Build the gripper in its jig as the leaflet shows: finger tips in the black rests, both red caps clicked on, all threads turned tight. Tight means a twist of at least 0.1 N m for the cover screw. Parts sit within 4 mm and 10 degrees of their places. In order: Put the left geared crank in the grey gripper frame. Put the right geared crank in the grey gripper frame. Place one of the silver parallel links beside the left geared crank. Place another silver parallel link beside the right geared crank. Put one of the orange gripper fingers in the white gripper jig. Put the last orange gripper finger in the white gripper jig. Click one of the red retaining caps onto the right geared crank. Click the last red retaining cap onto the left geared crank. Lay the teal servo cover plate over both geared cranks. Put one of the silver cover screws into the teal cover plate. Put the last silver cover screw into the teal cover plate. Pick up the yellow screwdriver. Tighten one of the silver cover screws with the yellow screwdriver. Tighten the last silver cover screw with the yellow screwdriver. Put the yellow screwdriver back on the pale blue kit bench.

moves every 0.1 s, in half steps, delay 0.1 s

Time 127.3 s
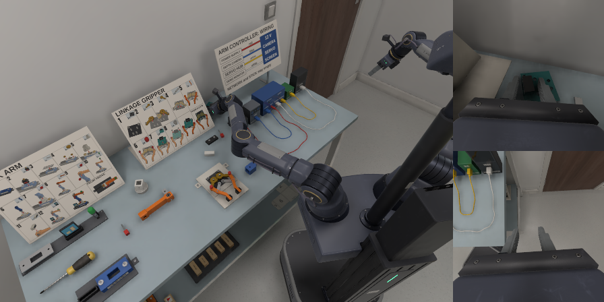C550 R676709546468588534573500569041e716660450 L462750541436554554565500576040e508707432

hold
hold
hold
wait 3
L502498496503500500500
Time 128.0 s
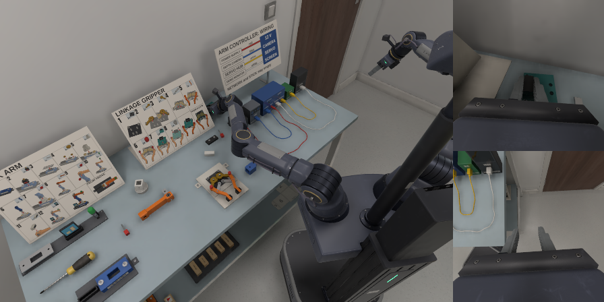C550 R676709546468588534573500569041e716660450 L462750541436554554565500576019e508707432

L503496494
L506494492501502501500
L510492490501504501500
L516488485501506501500
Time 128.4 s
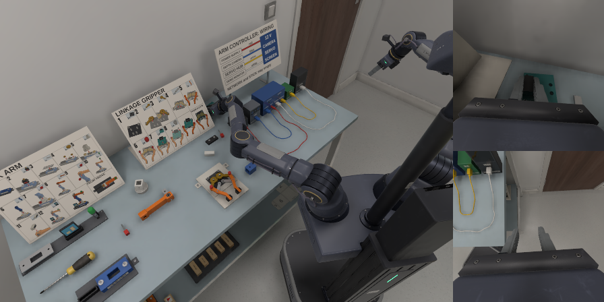C550 R676709546468588534573500569041e716660450 L463750540436553556566500576019e507707431

L520486481500508500500
L526480472500510500500
L531472465500512500500
L537464457499512499500
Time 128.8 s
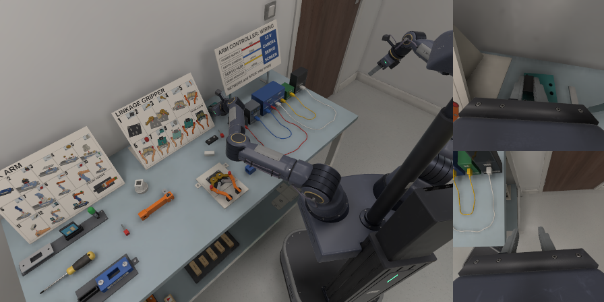C550 R676709546468588534573500569041e716660450 L467747536440553560570500571019e502704425

L537460451497512497500
L541450445497514497500e475460441
L543442437496514496500e478454436
L547436431496510496500
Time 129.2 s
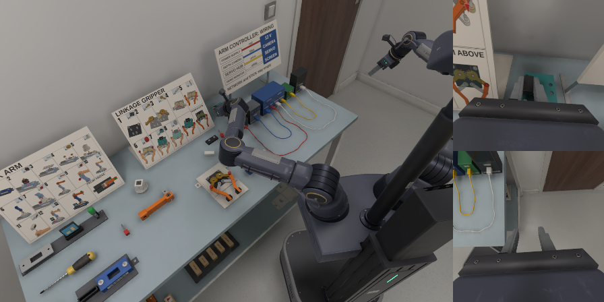C550 R676709546468588534573500569041e716660450 L475738526446555564577500564019e496696413

L550434425493508496500
L554430424493508496500
L556432425494508494500
L558438434497510497500e506446439
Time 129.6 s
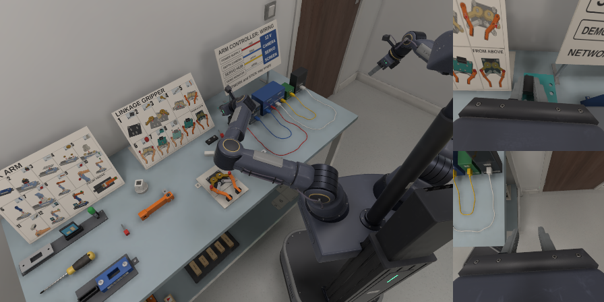C550 R676709546468588534573500569041e716660450 L486724510452559565580500559019e494682398

L564446442499514499500e507456444
L570464461500524500500e505470453
L577476477501534501500e504482460
L581486487501538501500e501494472
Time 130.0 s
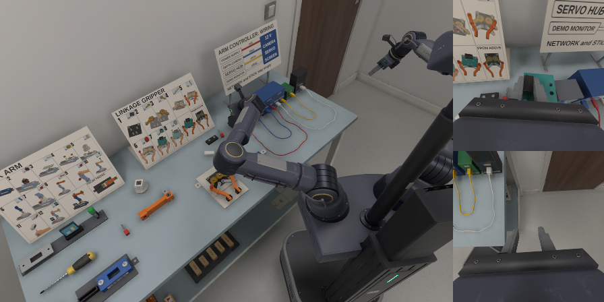C550 R676709546468588534573500569041e716660450 L499715500461560570588500548019e496673386

L584492492500540500500e498500477
L582496497501540499500
L584500498503540500500
L584502498503540500500
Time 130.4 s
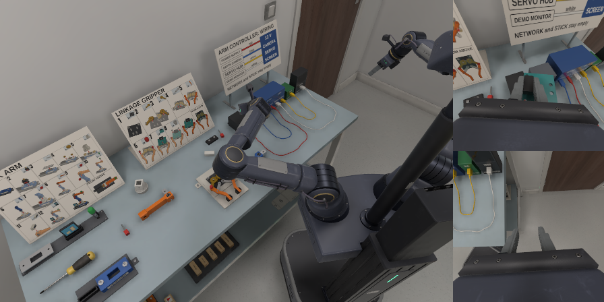C550 R676709546468588534573500569041e716660450 L516714499483559579598500522019e496672381

L583504501503538500500e494514506
L582504499501538499500e494518511
L585504499500540500500e493518515
L585502497501540501500e494518520
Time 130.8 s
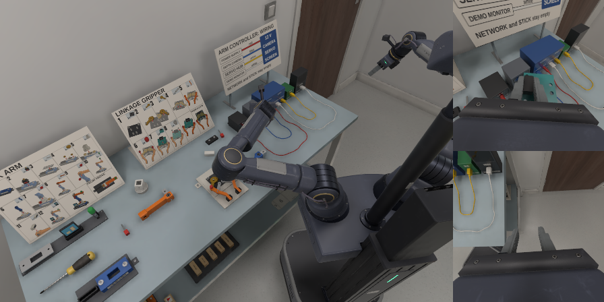C550 R676709546468588534573500569041e716660450 L534715499505558581600500494019e495674381

L585504497503540500500e492526524
L585504497501540499500e494526528
L584504495501540499500e493534534
L581502495501538499500e493540539
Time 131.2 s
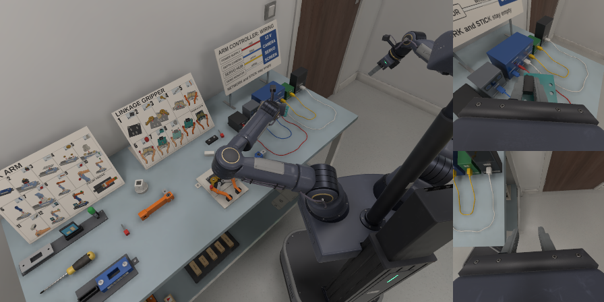C550 R676709546468588534573500569041e716660450 L552717499528557577594500465019e493678386

L581504495501538499500e495546547
L584504495501538499500e497550552
L582504494500538500500
L579502494500538500500
